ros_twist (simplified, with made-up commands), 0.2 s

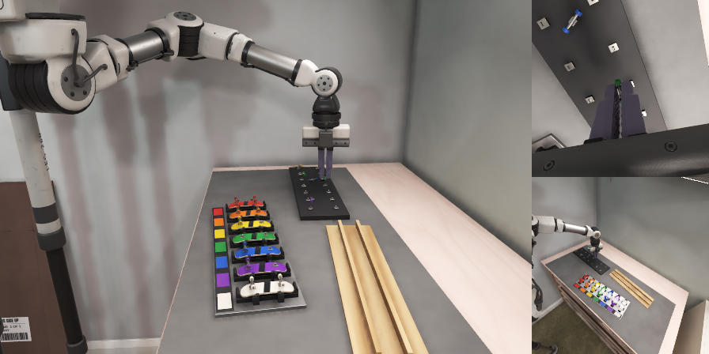R 780 163 70, 1 0 -100, 95 -30 1, 5. Base. Camera 500 -749 375, 13 94 -31, 99 -15 -2

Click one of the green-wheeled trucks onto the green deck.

twist: {linear: {x: -0.096, y: -0.099, z: 0.050}, angular: {x: 0.01, y: 0.03, z: -1.28}}
gripper: {position: 0.000}
cmd_vel: {linear: {x: 0.000, y: 0.000}, angular: {z: 0.00}}
